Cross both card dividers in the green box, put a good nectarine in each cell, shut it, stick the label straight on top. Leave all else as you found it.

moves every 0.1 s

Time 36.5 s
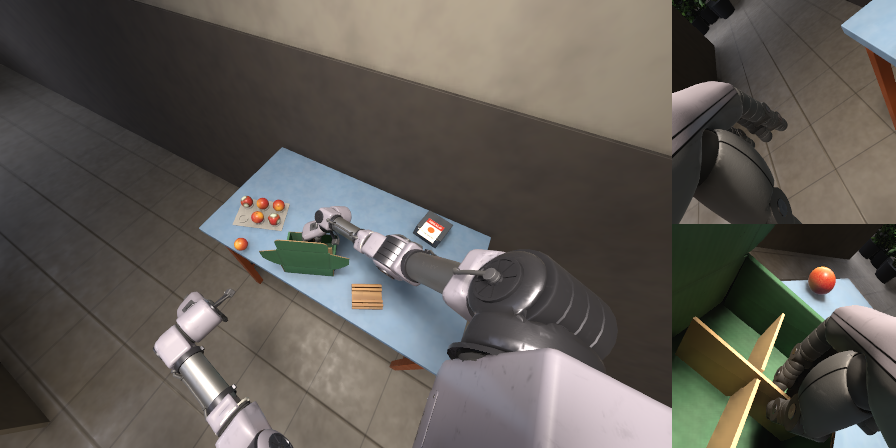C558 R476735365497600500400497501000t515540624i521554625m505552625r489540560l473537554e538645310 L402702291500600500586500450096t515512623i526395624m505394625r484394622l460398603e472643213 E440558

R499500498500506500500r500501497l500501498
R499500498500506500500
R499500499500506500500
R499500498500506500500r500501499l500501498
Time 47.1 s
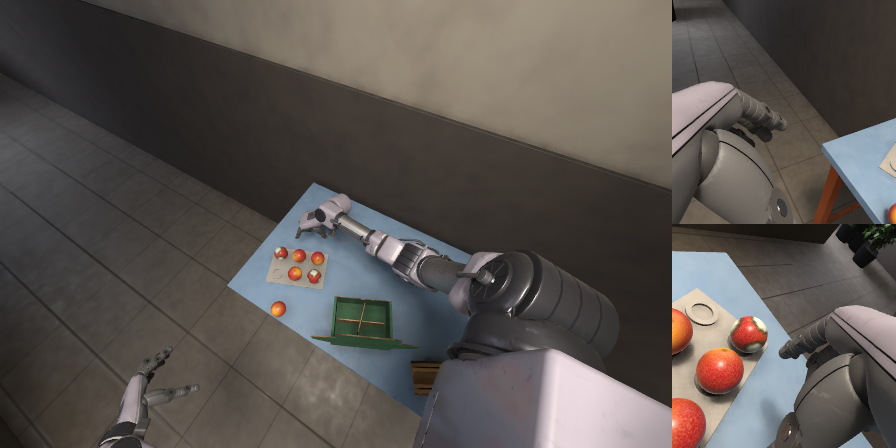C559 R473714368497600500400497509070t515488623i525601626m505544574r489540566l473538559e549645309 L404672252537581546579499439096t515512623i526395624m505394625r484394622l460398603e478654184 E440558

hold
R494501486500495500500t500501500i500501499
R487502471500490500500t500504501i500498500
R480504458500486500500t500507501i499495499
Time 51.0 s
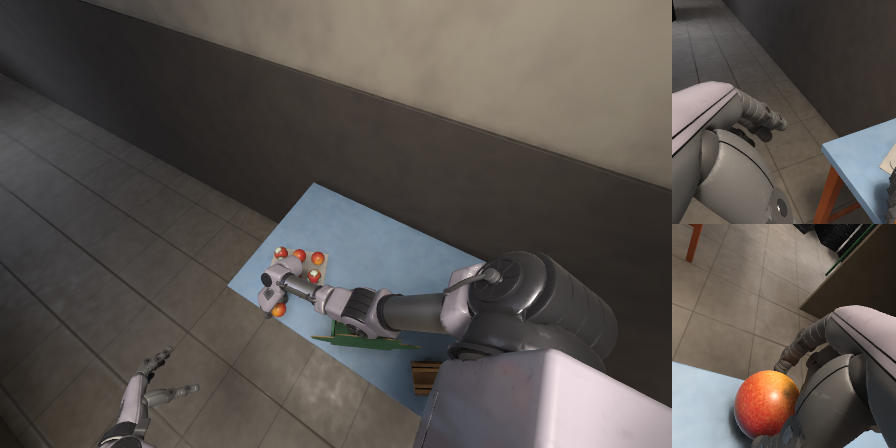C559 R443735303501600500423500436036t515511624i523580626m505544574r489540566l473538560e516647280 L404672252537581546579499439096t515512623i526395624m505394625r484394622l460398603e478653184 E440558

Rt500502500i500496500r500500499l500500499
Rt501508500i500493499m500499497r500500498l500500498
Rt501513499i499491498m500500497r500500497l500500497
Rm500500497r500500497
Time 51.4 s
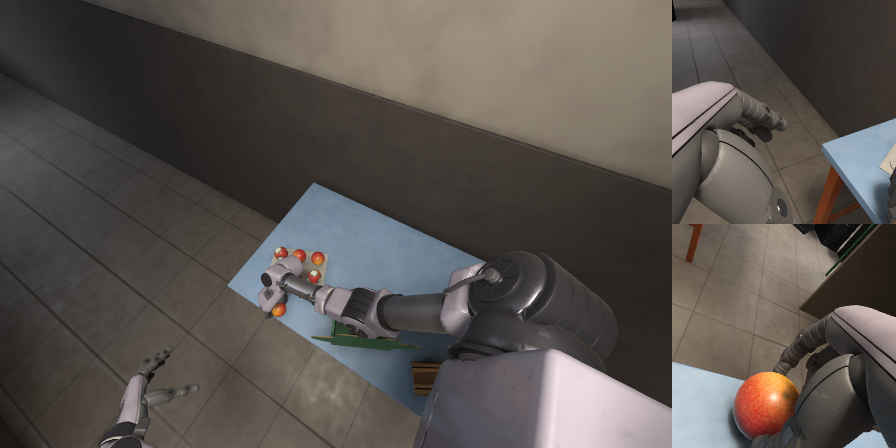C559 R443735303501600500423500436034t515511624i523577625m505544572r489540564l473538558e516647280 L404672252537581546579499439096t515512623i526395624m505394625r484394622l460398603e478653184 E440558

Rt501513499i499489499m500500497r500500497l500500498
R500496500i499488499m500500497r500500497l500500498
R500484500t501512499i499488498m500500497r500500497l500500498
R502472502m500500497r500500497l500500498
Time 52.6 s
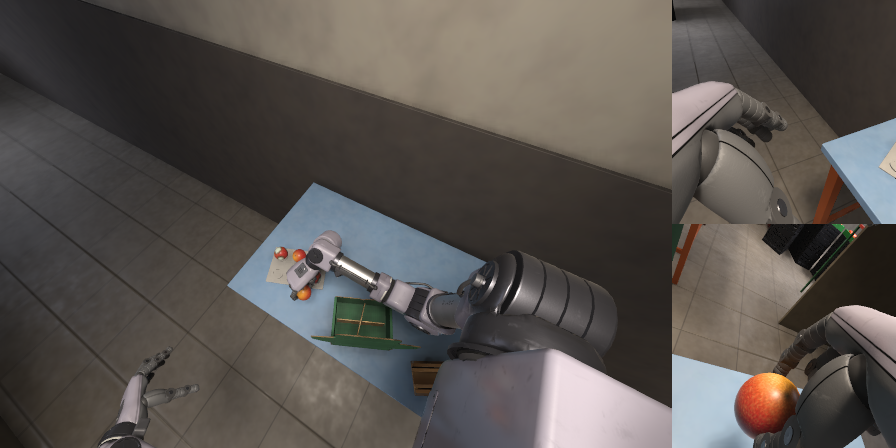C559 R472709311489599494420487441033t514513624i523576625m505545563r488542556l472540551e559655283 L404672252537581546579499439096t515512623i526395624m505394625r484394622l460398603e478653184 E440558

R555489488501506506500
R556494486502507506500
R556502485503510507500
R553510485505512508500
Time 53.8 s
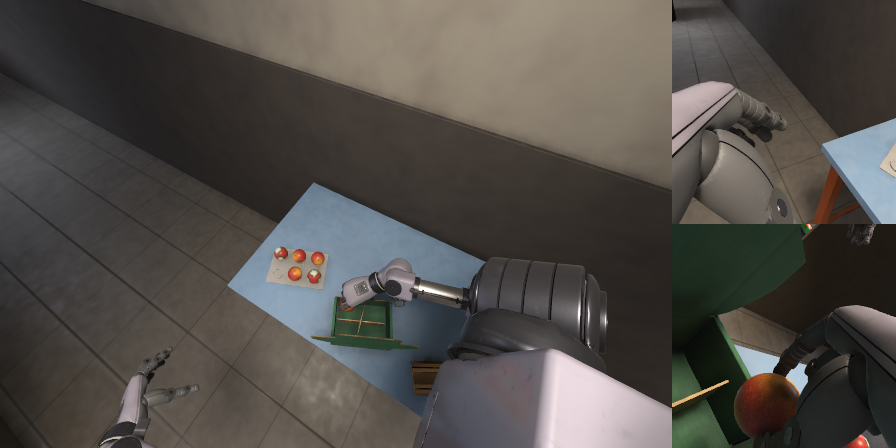C559 R509713302472596508411478459033t514513624i523576625m505545563r488543555l472540550e607637274 L404672252537581546579499439096t515512623i526395624m505394625r484394622l460398603e478653184 E440558

R498533498
R499531500
R500527500
R500524500
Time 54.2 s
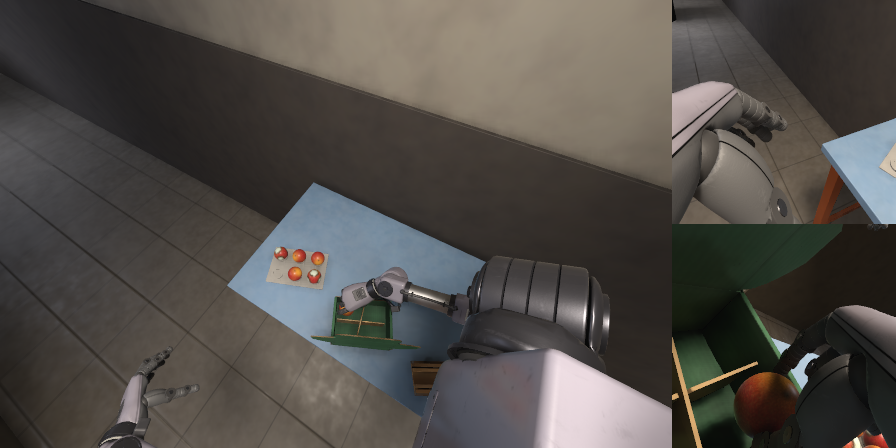C559 R509726302472596508411478460032t515513625i523576625m505545563r488543555l472540550e600643272 L404672252537581546579499439096t515512623i526395624m505394625r484394622l460398603e478653184 E440558

R500522500
R501519500t501509499i499492499
R501512500t500503500i500497500
R500504500t500499500i500501500
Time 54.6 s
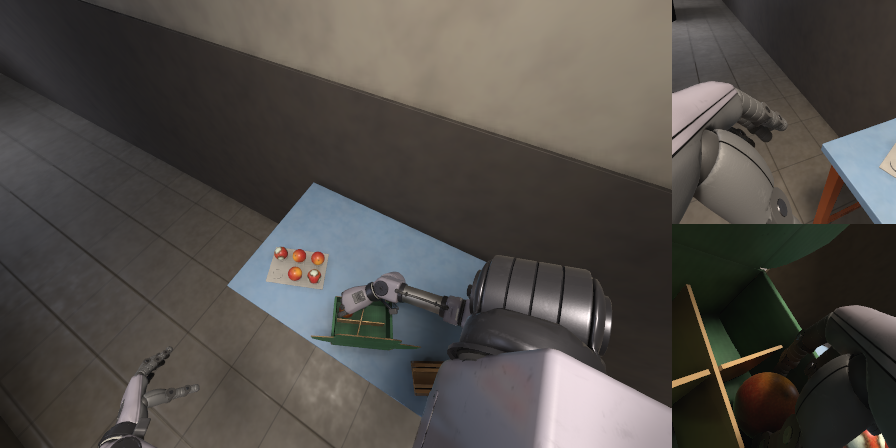C559 R509734301472596508411478460033t515513625i523576626m505545563r488543555l472540550e596645271 L404672252537581546579499439096t515512623i526395624m505394625r484394622l460398603e478653184 E440558

hold
Rt500499500i500501500
Ri500501500
Rt500497500i500503500
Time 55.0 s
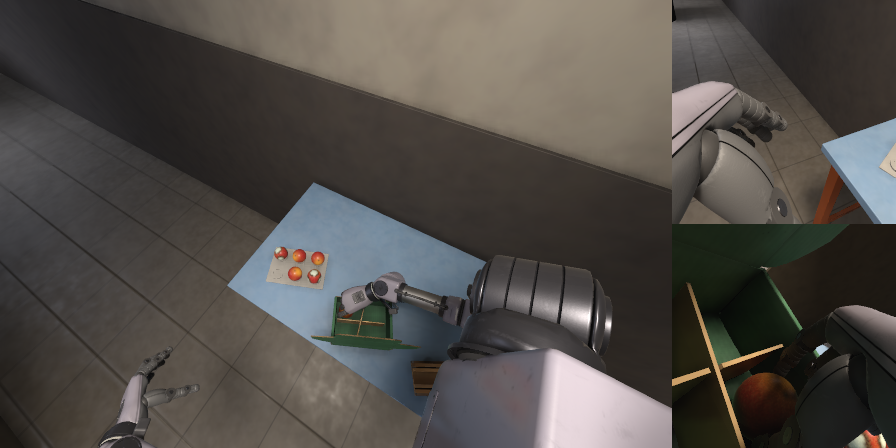C559 R509734302472596508411478459036t515511625i523578626m505545563r488543555l472540550e596645271 L404672252537581546579499439096t515512623i526395624m505394625r484394622l460398603e478654184 E440558

Rt500495500i500504500
Rt500496500m500500501r500500501
Rt501500500i500503500m500499505r500498505l500498504
R500498500t500502500m500498507r500499505l501497505
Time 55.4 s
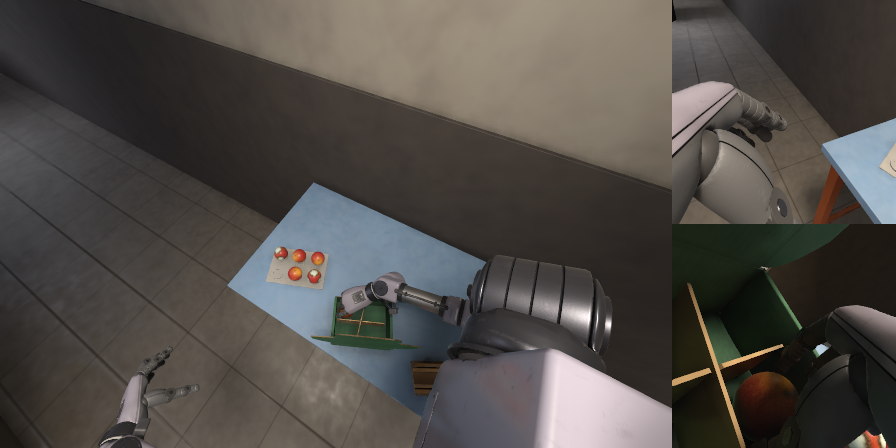C559 R509734302472596508411478459041t515507625i524582626m505544565r488542557l472540551e596645271 L404672252537581546579499439096t515512623i526395624m505394625r484394622l460398603e478653184 E440558

R500486500m500499507r500499505l501498506
R500472500m500500506r500499506l500499505
R500461501
R495458504499501500500t500498500i500503500l500500502
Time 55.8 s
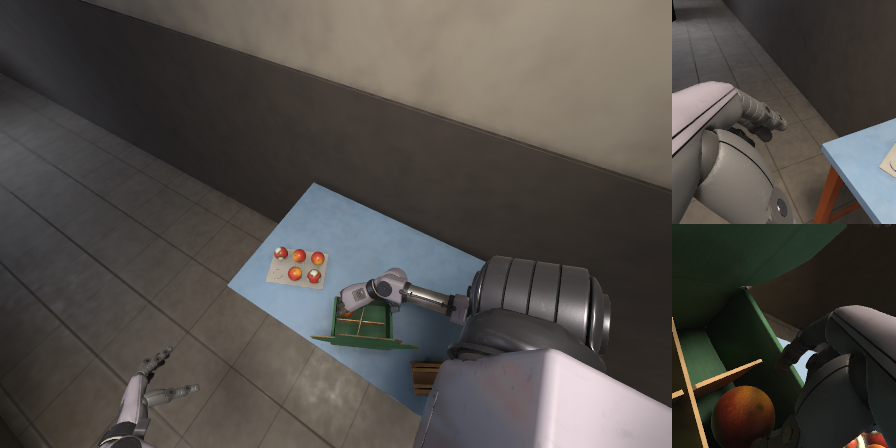C559 R509724302472596508411478459039t515509625i524583626m505543573r489540564l473537558e601642272 L404672252537581546579499439096t515512623i526395624m505394625r484394622l460398603e478653184 E440558

R480467513499503498500t500496500i500504500m500500501r500500502l500500501
R463480522498505495500i500504500r500500501l500500501
R452490528498506494500
R452496530498506493500
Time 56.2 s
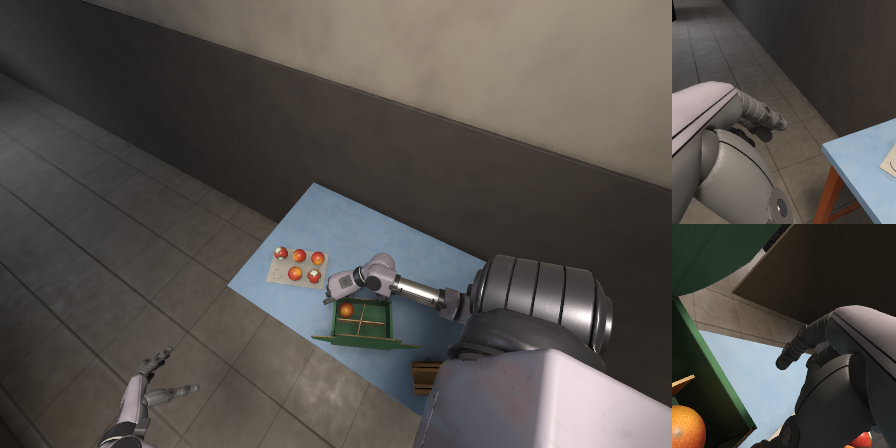C559 R496714309478597507408482465045t515505625i524587626m505543574r489540566l473537559e592647275 L404672252537581546579499439096t515512623i526395624m505394625r484394622l460398603e478653184 E440558

R453499530498506493500
R451500531497506493500
R453502531497506494500
R454504532498506494500
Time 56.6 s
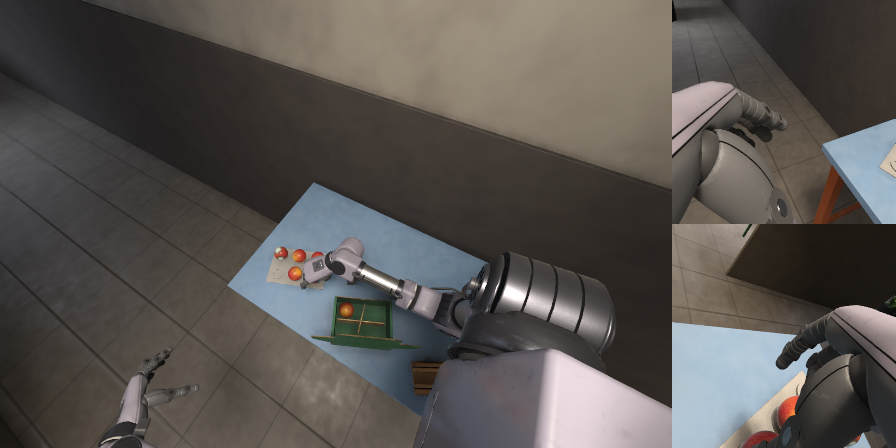C559 R477714322488599504404490474046t515505625i524587626m505543574r489540566l473537559e568654280 L404672252536581546579499439096t515512623i526395624m505394625r484394622l460398603e478653184 E440558

R455506532498506493500
R455506532497506493500
R463505528498505494500
R473504521499504496500
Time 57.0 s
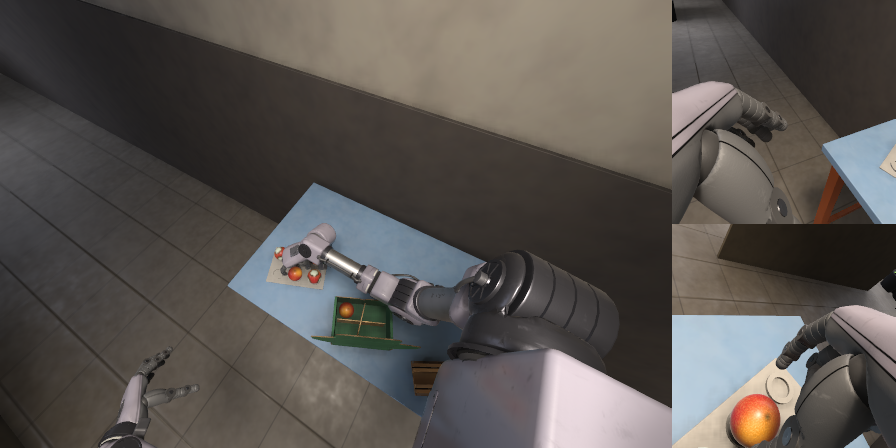C559 R460717335498600501402498482046t515505625i524587626m505543574r489540566l473537559e543653289 L404672252536581546579499439096t515512623i526395624m505394625r484394622l460398603e478654184 E440558

R485503511499502498500
R495501505500501499500
hold
R501500499
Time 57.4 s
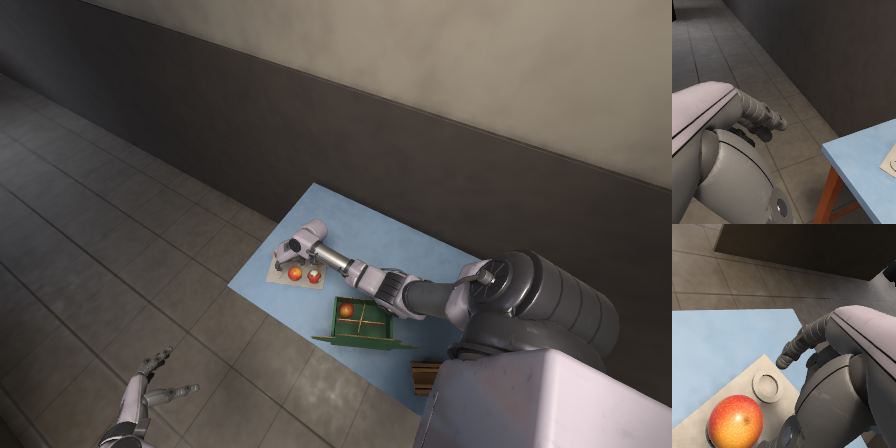C559 R456718338500600500401500484046t515505625i524587626m505543574r489540566l473537559e537651292 L404672252537581546579499439096t515512623i526395624m505394625r484394622l460398603e478654184 E440558

R500502499i500498500
R500513499t500503500i500497500
R501525499500499500500
R501530499
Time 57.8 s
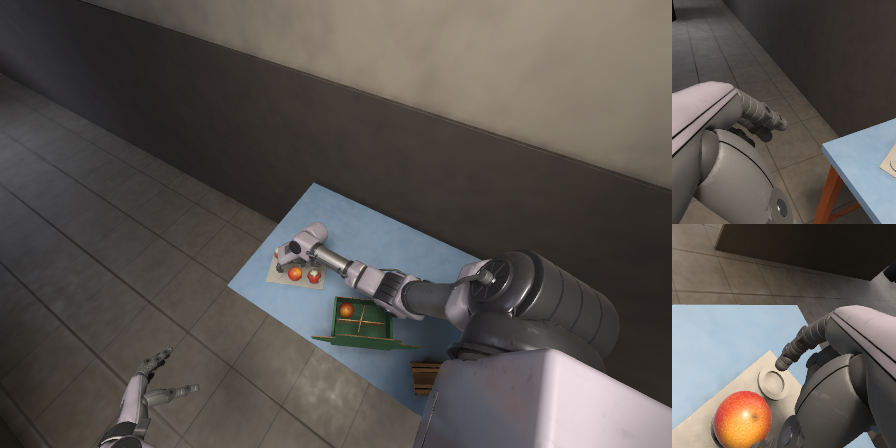C559 R456723338500600500401500483042t515507625i524585626m505543574r489540566l473537559e535651292 L404672252537581546579499439096t515512623i526395624m505394625r484394622l460398603e478654184 E440558

R500527500i500496500
R500524500t500505500i499492500m500500498r500500498l500500498
R500519500t500500499i500501500m500500501r500500501l500500501
R501511500t500500499m500500501r500500501l500500501
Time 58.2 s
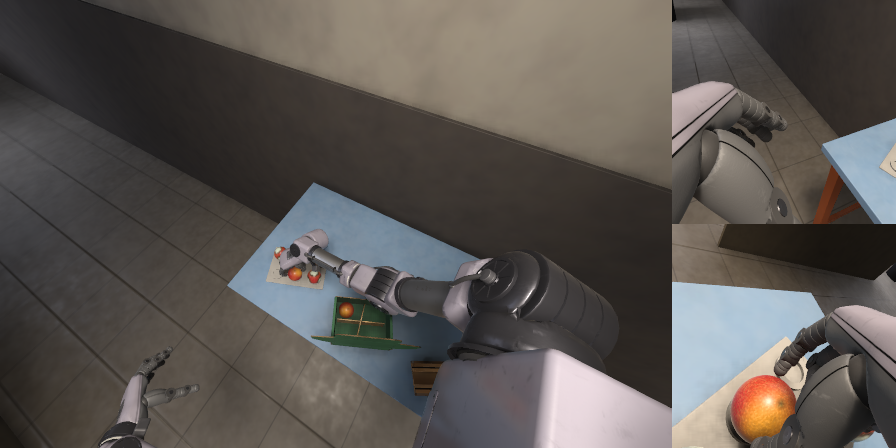C559 R456733338500600500401500483037t515510625i523580626m505543573r489540565l473537559e531649294 L404672252537581546579499439096t515512623i526395624m505394625r484394622l460398603e478653184 E440558

Rt500498500r500500501l500500501
hold
Rt500502500i500498500
Rt500505500i499495500
hold
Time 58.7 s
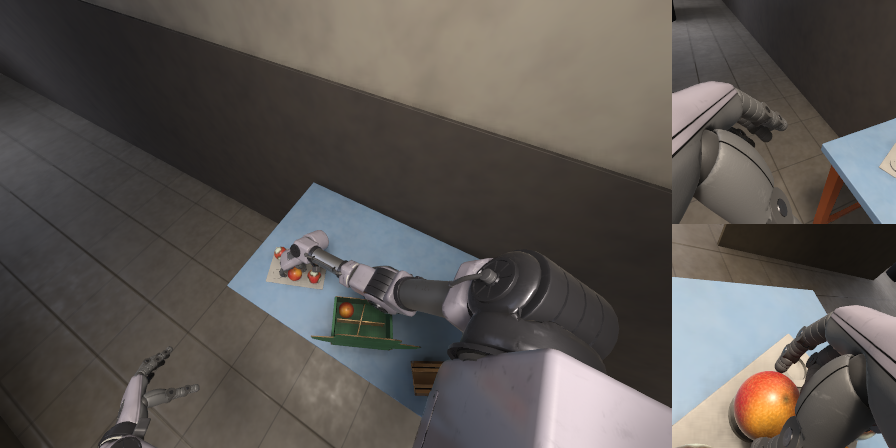C559 R456734338500600500401500483038t515510624i524582626m505543574r489540566l473537560e530649294 L404672252537581546579499439096t515512623i526395624m505394625r484394622l460398603e478653184 E440558

Rt500504500i500495500
Rt500498500i499495500
Rt500501500i500498500
Rt501506500i500495500m500500498r500500498l500500499
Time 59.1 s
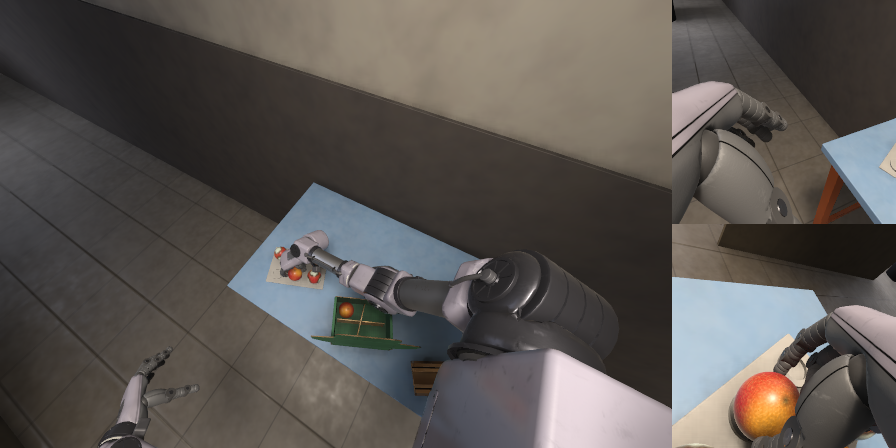C559 R456734338500600500401500483036t515510624i523578626m505543574r489540566l473537560e530649294 L404672252537581546579499439096t515512623i526395624m505394625r484394622l460398603e478653184 E440558

Rt501512499i499492499m500500497r500500497l500500497
Rt501512499i499490498m500500497r500500497
Rt501513499i499488498m500500497r500500497l500500497
R500497500i499488498m500500497r500500497l500500498
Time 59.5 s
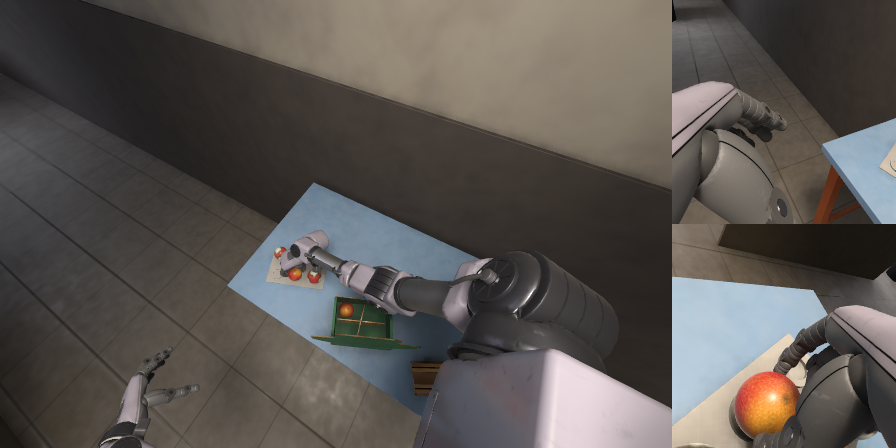C559 R456734338500600500401500483033t515513624i523577625m505543571r489540563l473537557e530649294 L404672252537581546579499439096t515512623i526395624m505394625r484394622l460398603e478653184 E440558

R500484500m500500497r500500497l500500498
R502471498500500501500m500500497r500500497l500500498
R511464492501499502500
R523465483501498504500m500500497r500501497l500501498
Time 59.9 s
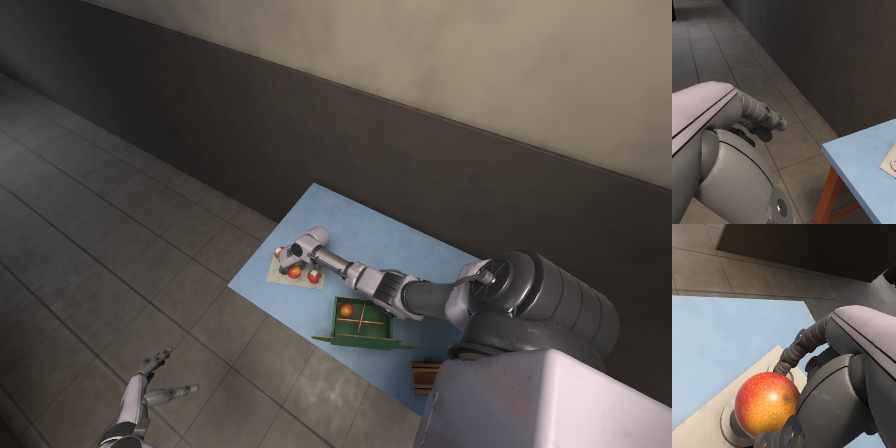C559 R458724336499600501402499483032t514514624i523577625m505544567r489540559l473538554e538652291 L404672252537581546579499439096t515512623i526395624m505394625r484394622l460398603e478654184 E440558

R534468475501498506500
R540472470500497507500m500500497l500501498
R543477467500496507500m500501498r500501499
R543480466499496507500
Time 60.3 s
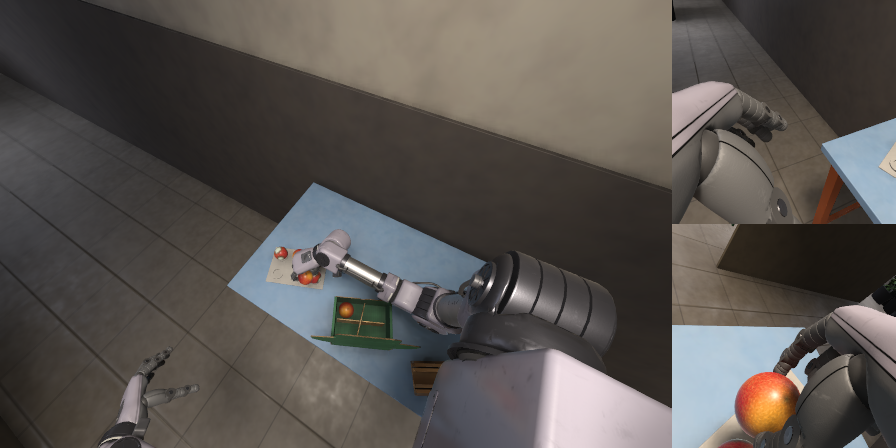C559 R473712325490599502403491479032t514514624i523577625m505544564r488541557l473539552e563654282 L404672252537581546579499439096t515512623i526395624m505394625r484394622l460398603e478653184 E440558

R544485464499496507500m500501499r500501499l500501499
R543489464498496506500
R543495462498495506500
R541500461497495506500
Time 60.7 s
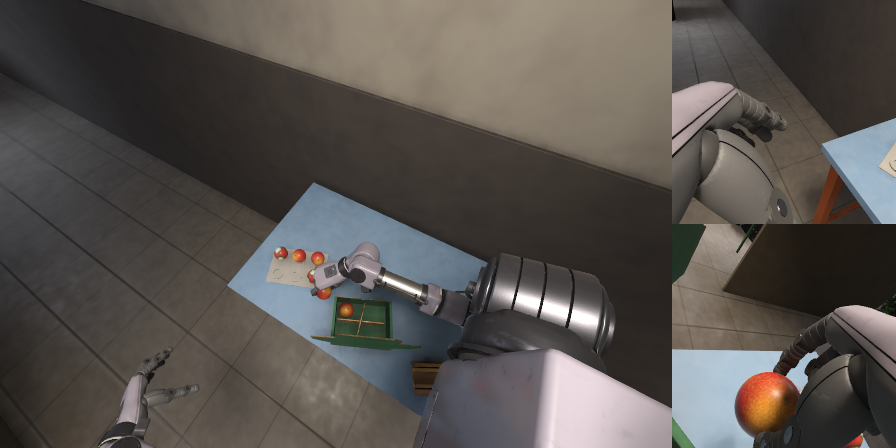C559 R490707310481598500405482473032t514514624i523577625m505545563r488542556l472540551e588649276 L404672252537581546579499439096t515512623i526395624m505394625r484394622l460398603e478653184 E440558

R539506460496494505500
R537510460496494504500
R530510466497495504500
R524509473497496503500
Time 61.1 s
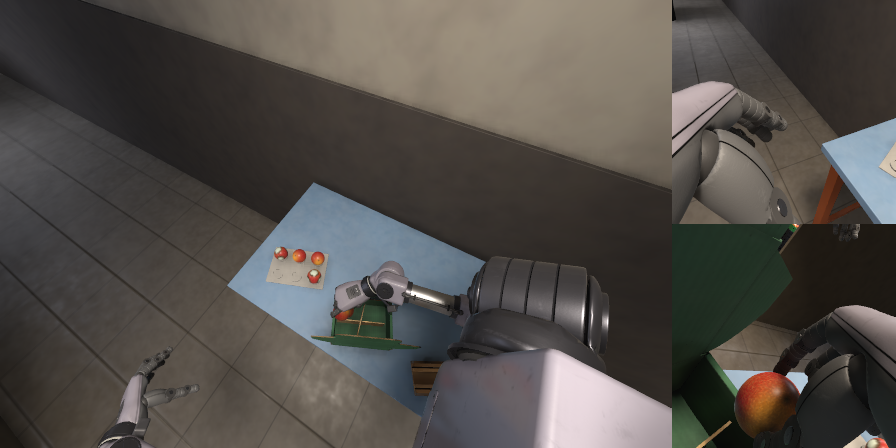C559 R505710294475597494409474467032t514514624i523577625m505545563r488542556l472540551e603640269 L404672252537581546579499439096t515512623i526395624m505394625r484394622l460398603e478653184 E440558

R513506485
hold
R499500499
hold
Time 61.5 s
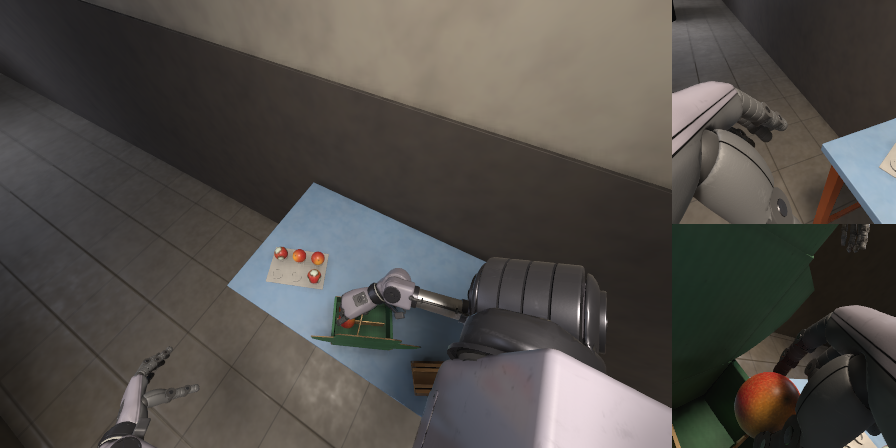C559 R508712290473596492410472466032t514514624i523577625m505545563r488542556l472540551e606639268 L404672252537581546579499439096t515512623i526395624m505394625r484394622l460398603e478653184 E440558

R500501499
R499510494
R497519488499500500500
R497526484
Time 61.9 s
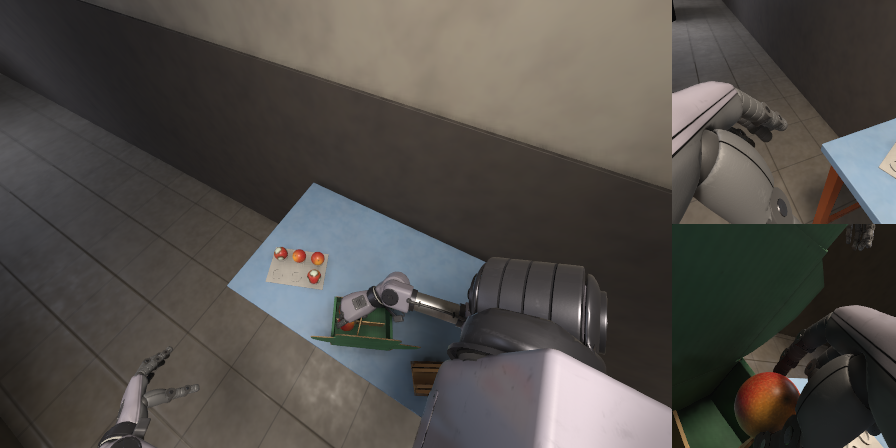C559 R508716287473596492410472466032t514514624i523577625m505545563r488542556l472540551e603641264 L404672252537581546579499439096t515512623i526395624m505394625r484394622l460398603e478654184 E440558

R498527486
R499526491
R500522496
R500520499
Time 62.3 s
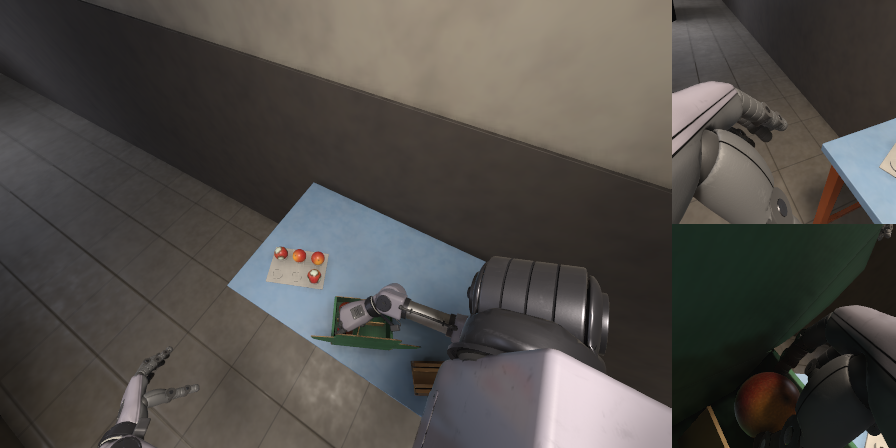C559 R507726283473596491410472466032t514514624i523577625m505545563r488542556l472540551e597644260 L404672252537581546579499439096t515512623i526395624m505394625r484394622l460398603e478653184 E440558

R501519500
R502516500
R503512500t501509499i499492499r500501500
R502507500t501503500i500497500r500501500
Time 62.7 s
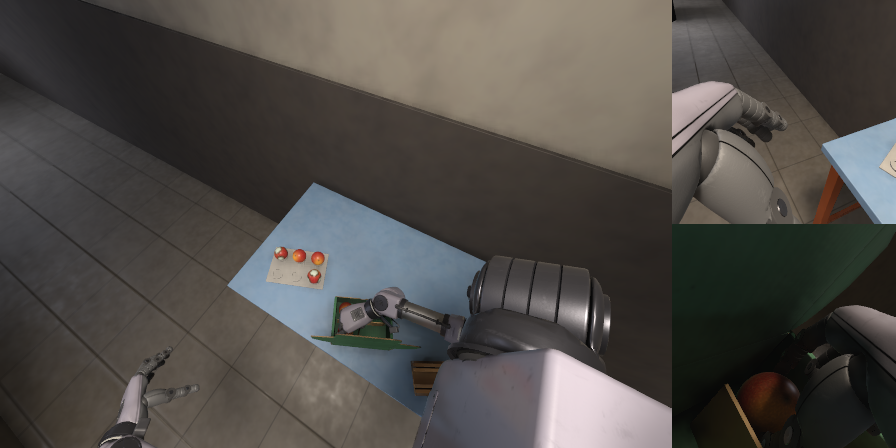C559 R508733283473596491410472466032t514514624i523577625m505545563r488542556l472540551e594646261 L404672252537581546579499439096t515512623i526395624m505394625r484394622l460398603e478653184 E440558

Rt500499500i500501500r500499500
Rr500499500
Rt500499500i500501500
Rt500499500i500501500
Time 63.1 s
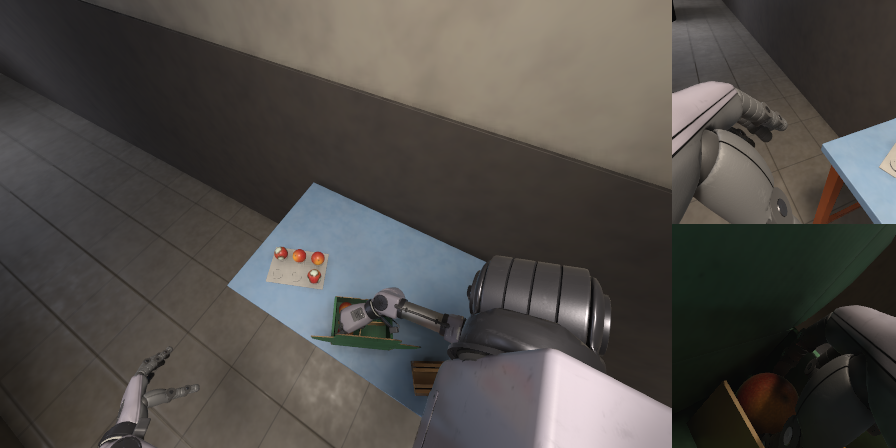C559 R508734283474596491410472466034t514512624i523578626m505545563r488542556l472540551e594646261 L404672252537581546579499439096t515512623i526395624m505394625r484394622l460398603e478654184 E440558

Rt500497500i500503500
Rt500495500i500504500
Rt500496500
Rt500498500
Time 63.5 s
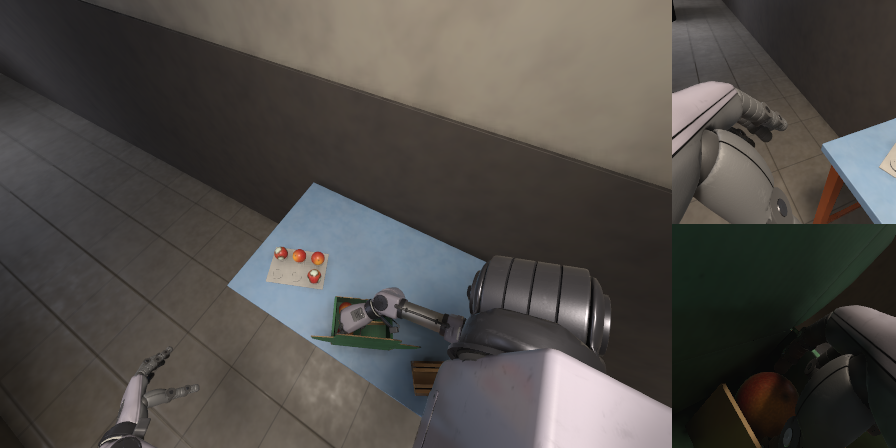C559 R508734283474596491410472466040t514508624i524582626m505545563r488542556l472540551e594646261 L404672252537581546579499439096t515512623i526395624m505394625r484394622l460398603e478653184 E440558

R500498500
R499486500
R499473501t500501500m500499504r500499503l500499503
R499463506t501501500i500501500m500500506r500499505l500499504
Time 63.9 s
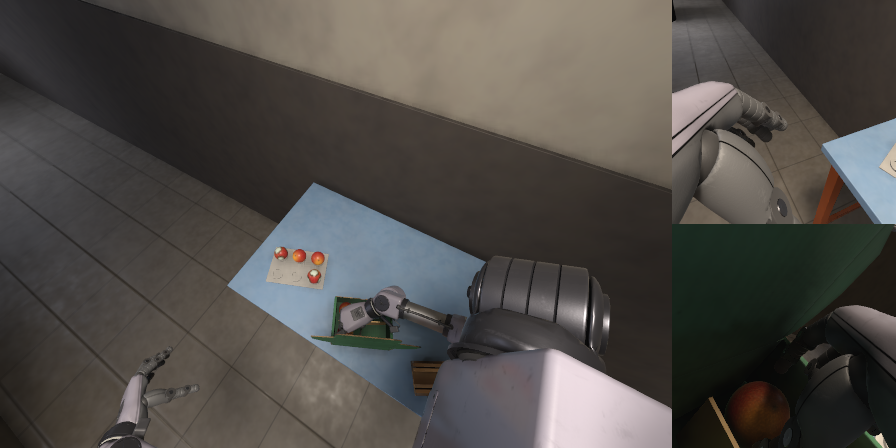C559 R507730283474596491410472466041t514508624i524582626m505545563r488542556l472540551e597644260 L404672252537581546579499439096t515512623i526395624m505394625r484394622l460398603e478654184 E440558

R498460514t501499500i500503500m500500506r500498506l500499505
R491469528501500498500t501497500i501505500m500500506r500499506l500499505
R483480541501499496500m500499505r500500505l500499504
R475489549502499495500t500498500m500499504r500500503
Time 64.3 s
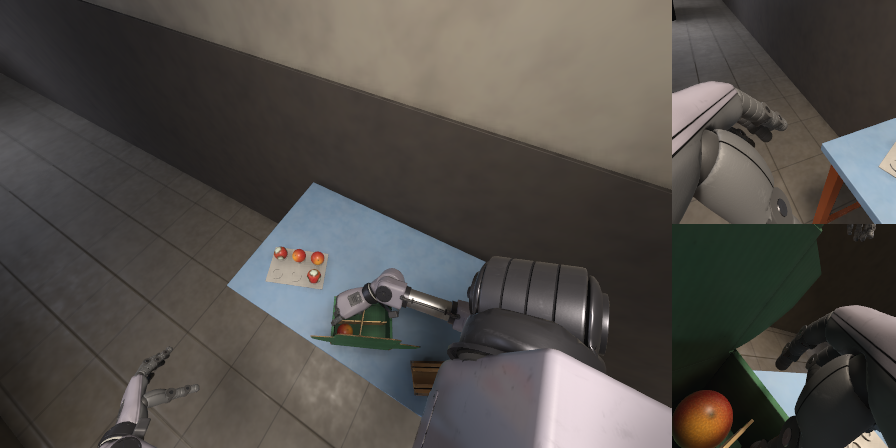C559 R504716293476597492410475465044t515506624i524587626m505544572r489540564l473538558e599643269 L404672252537581546579499439096t515512623i526395624m505394625r484394622l460398603e478653184 E440558

R474496549502499495500r500500502
R475499548502499495500l500500501
R476500549502498494500
R476499551502498494500
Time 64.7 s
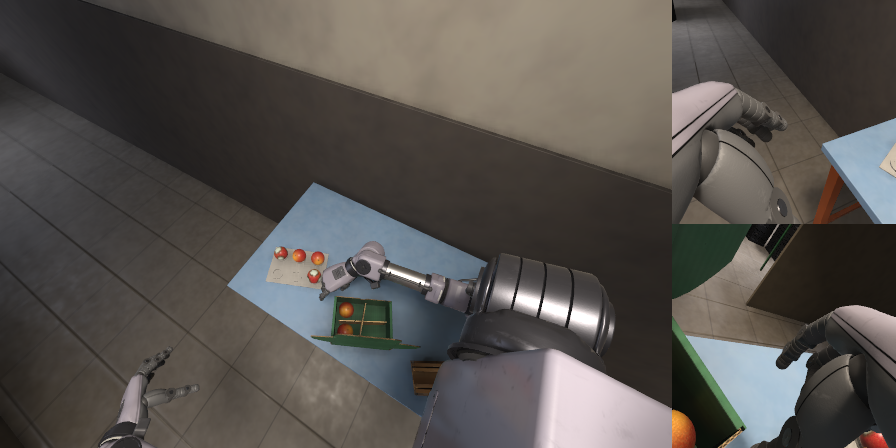C559 R495715311483598494409482463045t515505624i524588626m505543574r489540566l473538559e587647285 L404672252537581546579499439096t515512623i526395624m505394625r484394622l460398603e478653184 E440558

R477500550502499494500
R478501550503499494500
R479503551503499494500
R480504552503498494500
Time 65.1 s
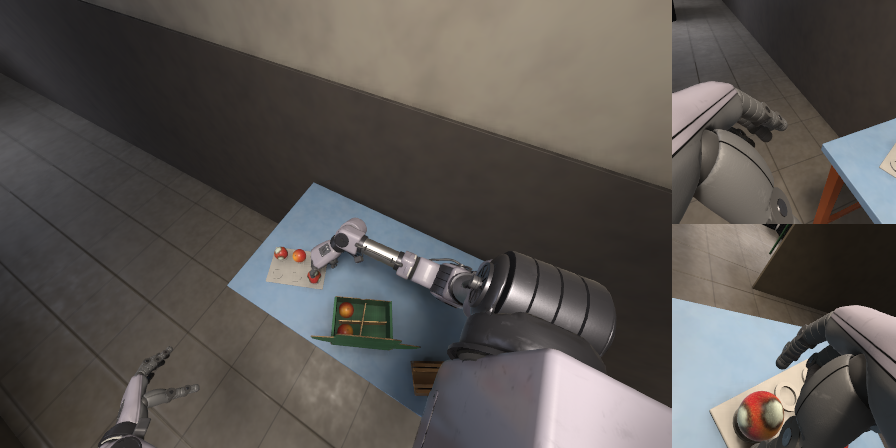C559 R485715335493600497408492461045t515505624i524588626m505543574r489540566l473538560e569649298 L404672252537581546579499439096t515512623i526395624m505394625r484394622l460398603e478654184 E440558

R482505550502498495500
R484505542502499495500
R488505532502500496500
R494503517
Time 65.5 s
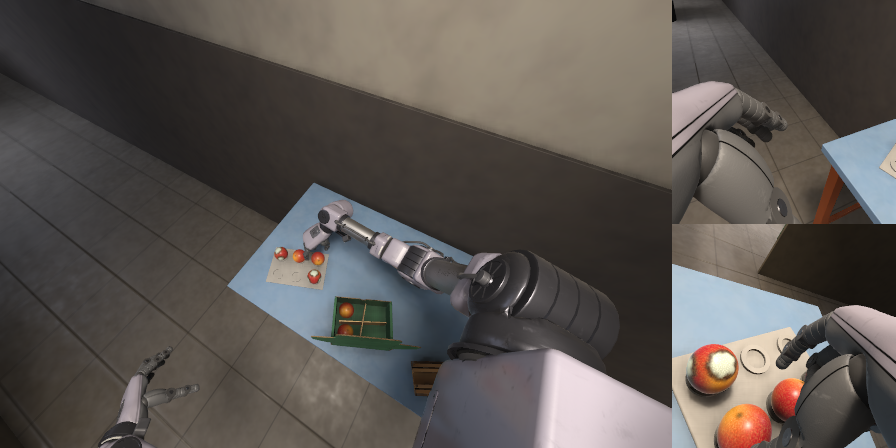C559 R479717353499600499409499459045t515505624i524588626m505543574r489540566l473538560e551645308 L404672252536581546579499439096t515512623i526395624m505394625r484394622l460398603e478654184 E440558

hold
R501501500
hold
hold
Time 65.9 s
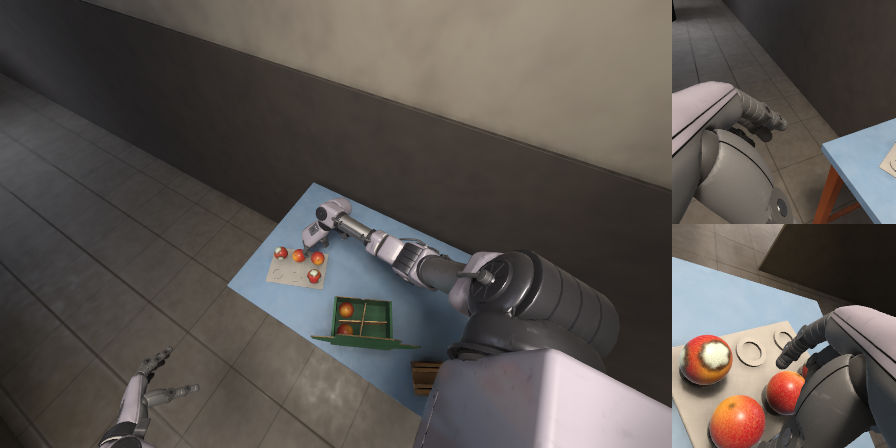C559 R479718354500600499409500459045t515505624i524588626m505543574r489540566l473538560e549645309 L404672252537581546579499439096t515512623i526395624m505394625r484394622l460398603e478653184 E440558

R500512500500499500500i500498500
R501525500i500499500
R500530500501500500500t500504500i500495500r500500499l500500499
R500527500501500500500t500500499i500499500r500500501l500500499
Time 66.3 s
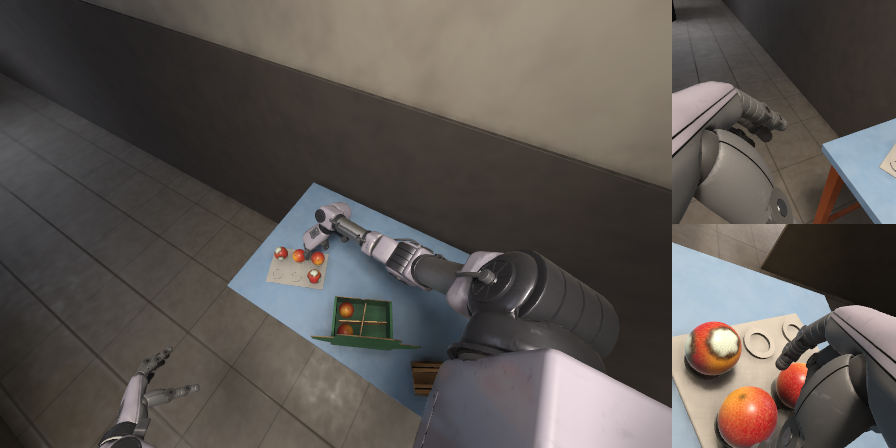C559 R479726354500600500409500458044t515506624i524586626m505543574r489540566l473538559e544644309 L404672252537581546579499439096t515512623i526395624m505394625r484394622l460398603e478653184 E440558

R500523500t500503500i500499500r500500501l500500501
R500519500t500503500i500496500r500500499l500500501
R500511499t500501500i500499500r500500499
Ri500501500
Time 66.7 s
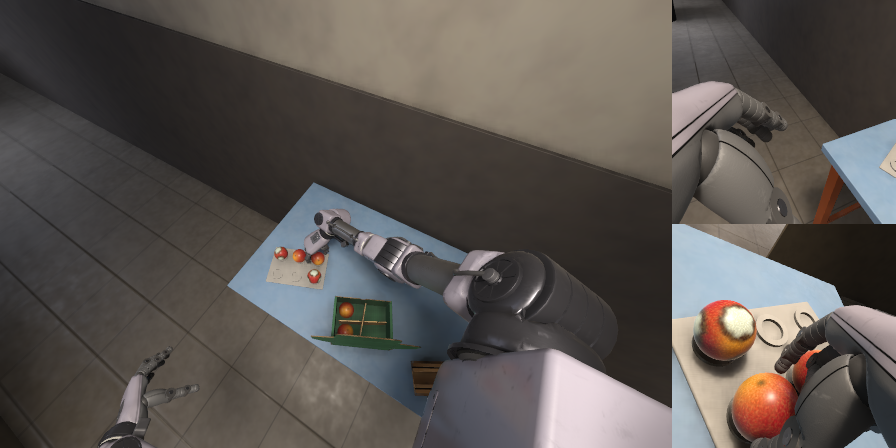C559 R479734354500600500409500458039t515509624i524582626m505543574r489540565l473538560e537642311 L404672252537581546579499439096t515512623i526395624m505394625r484394622l460398603e478654184 E440558

Rr500500501
Rt500501500i500498500
Rt500504500i500495500
Rt500505500
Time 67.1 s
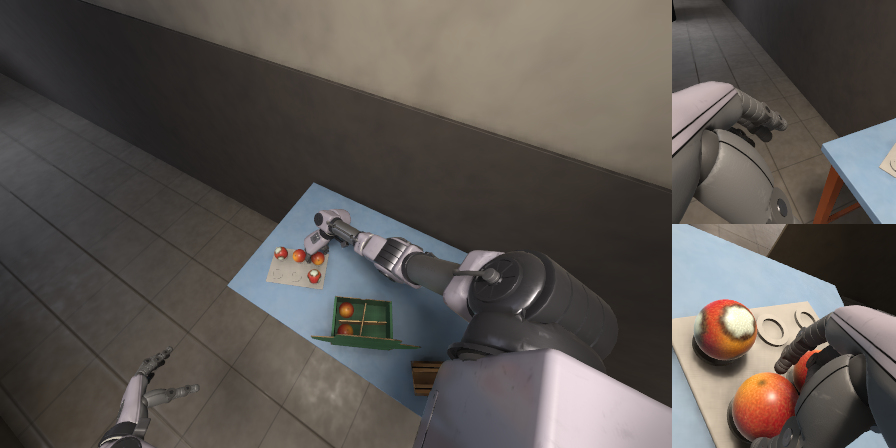C559 R479734354500600500409500458037t515510624i524581626m505543574r489540566l473538560e537642311 L404672252537581546579499439096t515512623i526395624m505394625r484394622l460398603e478653184 E440558

Ri500495500
Rt500499500i500495500
Ri500499500
Rt500504500i500497499r500500499l500500499
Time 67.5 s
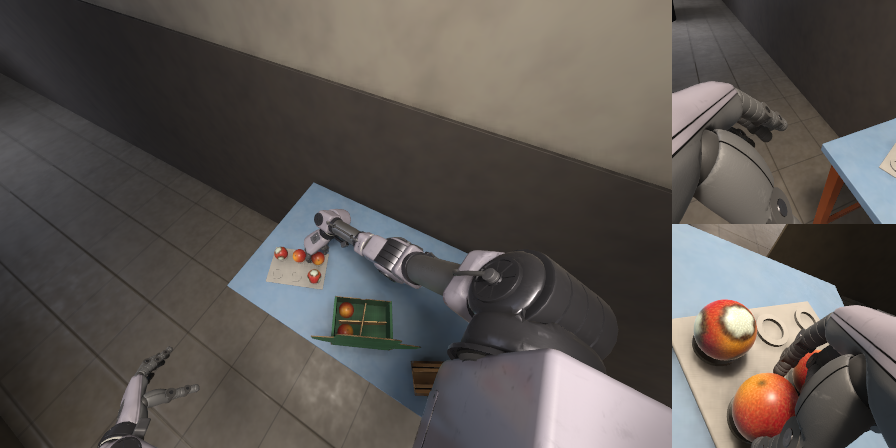C559 R479734354500600500409500458036t515510624i523578626m505543574r489540566l473538560e537642311 L404672252537581546579499439096t515512623i526395624m505394625r484394622l460398603e478653184 E440558

Rt500509500i499492499m500500497r500500497l500500497
Rt500512499i499489498
Ri499490499m500500497r500500497l500500497
R500497501t502512499i499488498m500500497r500500497l500500498
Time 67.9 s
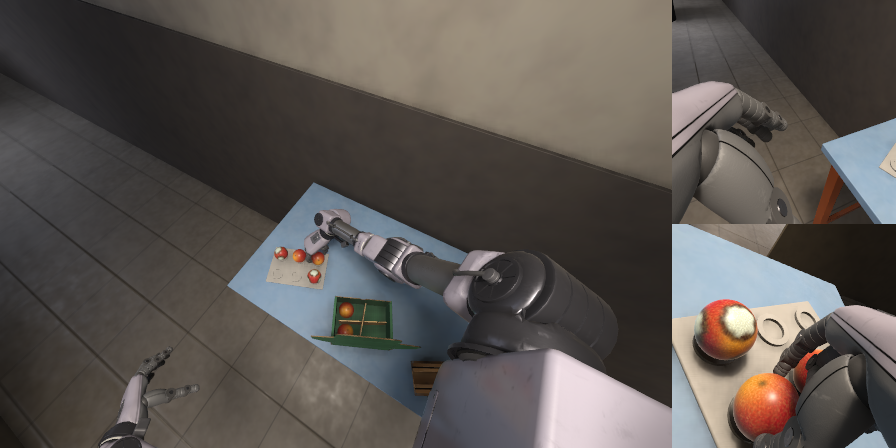C559 R479734354500600500409500458032t514513624i523576625m505543571r489540563l473538556e537642311 L404672252537581546579499439096t515512623i526395624m505394625r484394622l460398603e478653184 E440558

R500484501t502512499m500500497r500500497l500500498
R502471499i499488498m500500497r500500497l500500498
R512466488499500500500t502512499m500500497r500501497l500500498
R522467476498500500500
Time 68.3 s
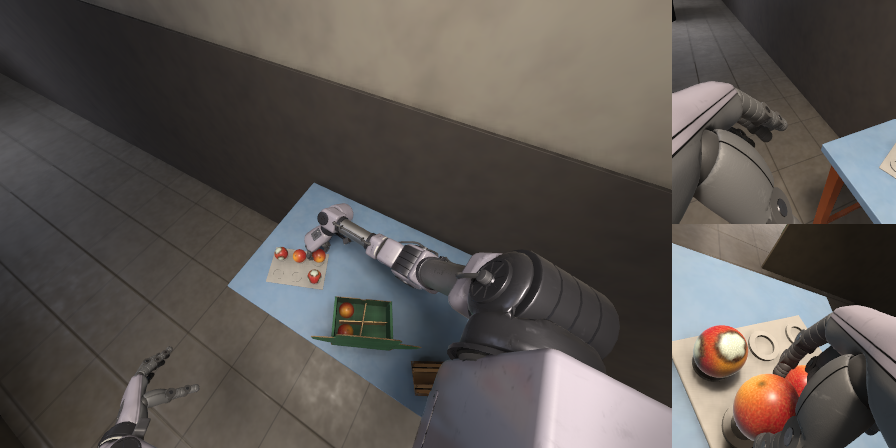C559 R482722351500600500409500458031t514513624i523575625m505543567r488541559l473538554e549646308 L404672252537581546579499439096t515512623i526395624m505394625r484394622l460398603e478654184 E440558

R531474467497500500500m500500497r500501497l500501498
R535478462497500500500
R537481459496500500500
R537484459495500500500m500501498r500501499l500501499
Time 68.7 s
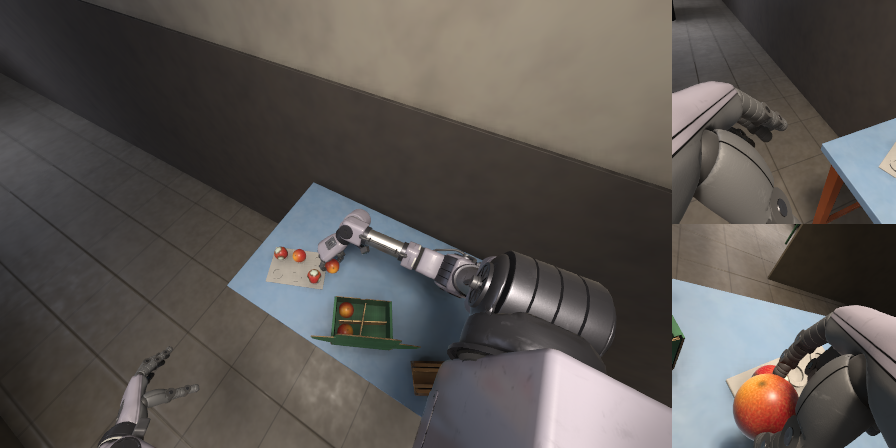C559 R496713336500600496409499458031t514513624i523575625m505543564r488541556l473539552e575646302 L404672252537581546579499439096t515512623i526395624m505394625r484394622l460398603e478653184 E440558

R537487459495501500500
R537489457495501500500
R536493456495501499500
R535496455495501498500
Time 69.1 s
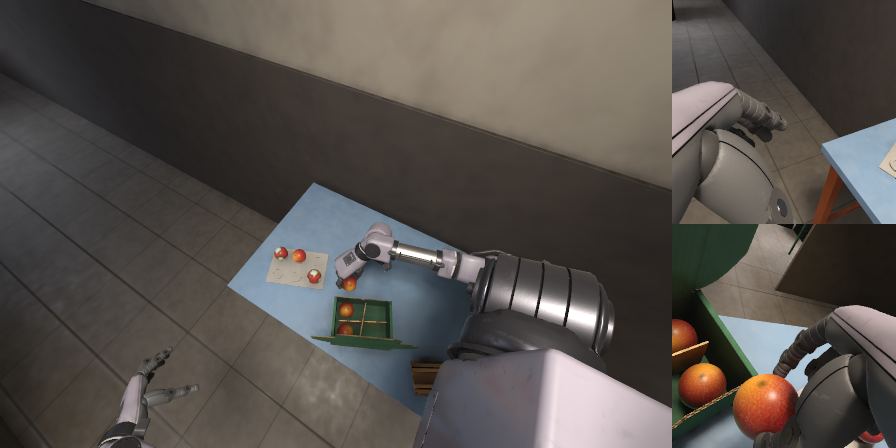C559 R511709317501599490408497460032t514513624i523575625m505544563r488542556l472539552e597638298 L404672252537581546579499439096t515512623i526395624m505394625r484394622l460398603e478653184 E440558

R535499455495502498500
R534502455495502498500
R534504454494502497500
R531506455494502497500
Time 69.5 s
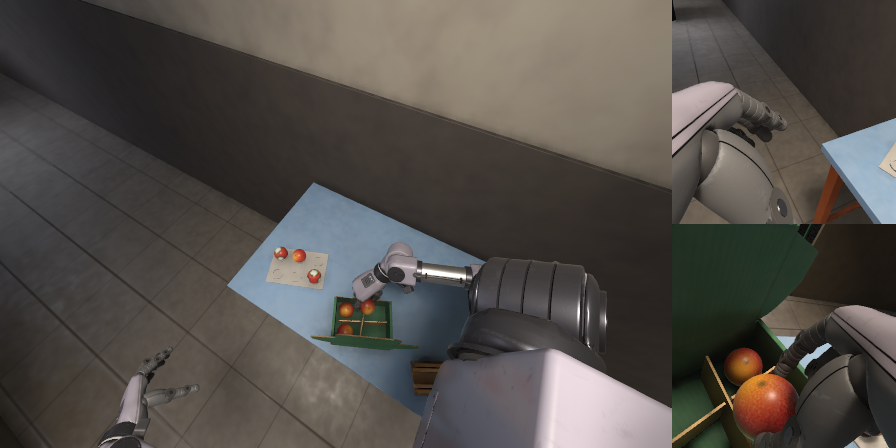C559 R525710298504598483407498463032t514513624i523575625m505544563r488542556l472539552e611630289 L404672252537581546579499439096t515512623i526395624m505394625r484394622l460398603e478653184 E440558

R527506462495501497500
R521505470497501498500
R512503483
R505501494499500499500
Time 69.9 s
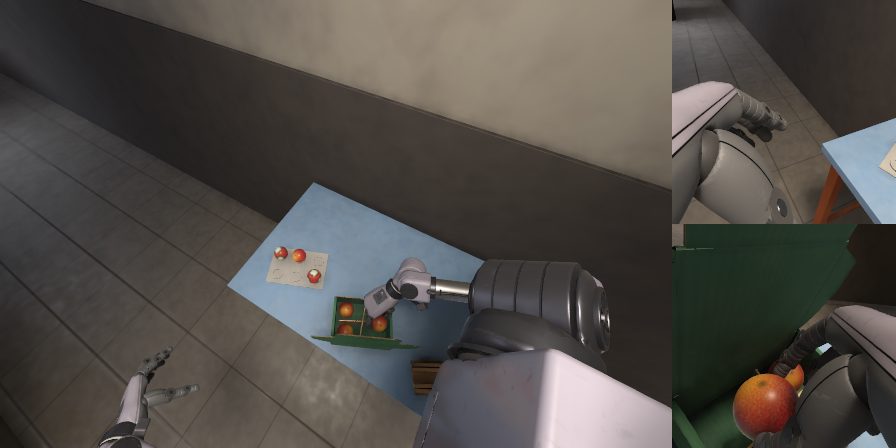C559 R533712287506598479407498464032t514513624i523575625m505544563r488542556l472539552e616627279 L404672252537581546579499439096t515512623i526395624m505394625r484394622l460398603e478653184 E440558

hold
hold
R498512491499501500500
R496524483
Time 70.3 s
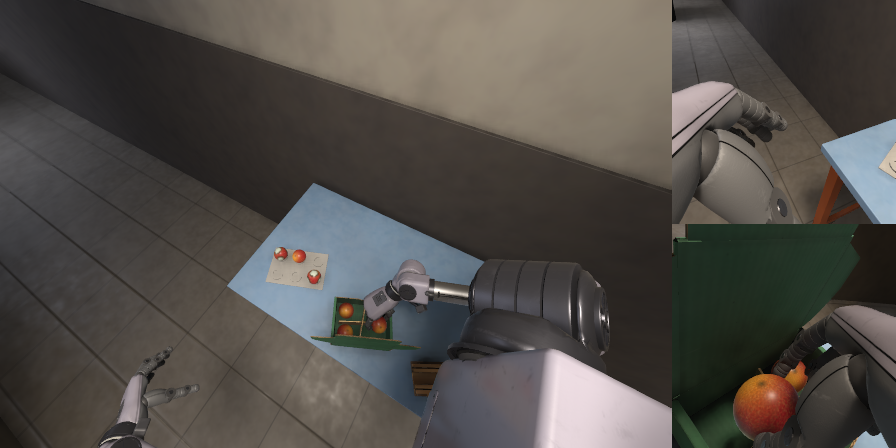C559 R533715286507597478406498465032t514513624i523575625m505544563r488542556l472539552e615629277 L404672252537581546579499439096t515512623i526395624m505394625r484394622l460398603e478654184 E440558

R495531480
R497531486
R499529493
R500525497
